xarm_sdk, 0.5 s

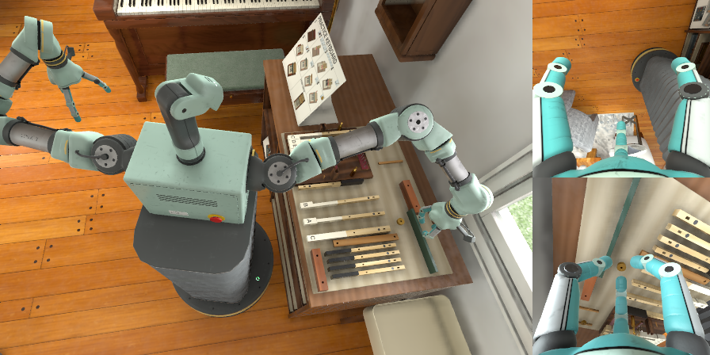R 50 -757 128, 0 -1 -100, -11 99 -1, 31, tips 0 -24 146, 21 12 147, -20 12 146. L 289 453 301, 0 0 -100, 64 -77 0, 142, tips 0 82 147, 71 -41 147, -71 -41 147. Base. Camera -346 -190 1082, 47 1 -88, 10 -99 5
right.set_servo_cartesian([49.5, -757.0, 128.0, -179.6, -0.1, -173.5])
right.set_gripper_position(185)
right.move_thumb(0.0, -23.6, 146.5)
right.move_index(20.5, 11.8, 146.5)
right.move_middle(-20.0, 11.6, 146.5)
left.set_servo_cartesian([288.8, 452.6, 301.0, -180.0, 0.2, 40.1])
left.set_gripper_position(850)
left.move_thumb(0.0, 82.0, 146.6)
left.move_index(71.1, -41.0, 146.5)
left.move_middle(-71.1, -41.0, 146.5)
base.move(0.0, 0.0, 0.0)

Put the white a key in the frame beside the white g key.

right.set_servo_cartesian([133.2, -662.1, 133.1, -179.8, 0.1, -217.8])
right.set_gripper_position(188)
right.move_thumb(0.0, -23.3, 147.1)
right.move_index(20.7, 11.8, 146.5)
right.move_middle(-19.8, 12.1, 146.2)
left.set_servo_cartesian([289.1, 452.9, 300.6, -180.0, 0.2, 40.1])
